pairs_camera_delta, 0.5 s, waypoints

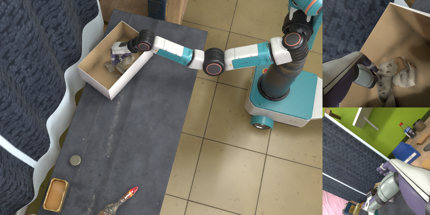R 240 -614 1733, -52 77 -37, -85 -46 25, 93, tips 15 -10 122, 21 103 119, 4 105 123, -13 105 119, -28 101 98. L -202 -225 1944, -22 60 77, 92 40 -5, 0, tips 15 -42 122, 21 -54 121, 3 -50 123, -13 -54 122, -30 -55 107. Camera 2512, 1 -36 -93

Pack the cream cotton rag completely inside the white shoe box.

R: position x=+0 y=+0 z=+0 | L: position x=+0 y=-2 z=-4 grip=+93 thumb thumb_x=+1 thumb_y=+52 thumb_z=-1 index index_x=+0 index_y=-50 index_z=-2 middle middle_x=+1 middle_y=-56 middle_z=-1 ring ring_x=+1 ring_y=-51 ring_z=-2 little little_x=+1 little_y=-45 little_z=-8
